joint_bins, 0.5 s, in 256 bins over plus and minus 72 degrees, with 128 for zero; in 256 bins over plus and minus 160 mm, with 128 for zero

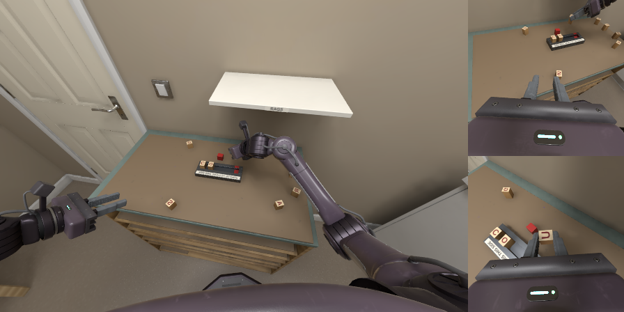R joints 30 20 -26 97 -50 -53 -122, 628 -54 983, 65 33 -68, 46 -89 1, 27. L joints 17 130 -65 136 18 19 -101, 383 319 1047, 63 -52 -58, -64 -77 0, 29. Torso joints 770. Base. Camera 134 -6 1480, 67 -6 -74, -9 -100 0

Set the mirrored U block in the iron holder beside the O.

135 127 131 118 102 153 117 51 128 128 128 128 128 128 128 67 128 128 128 128
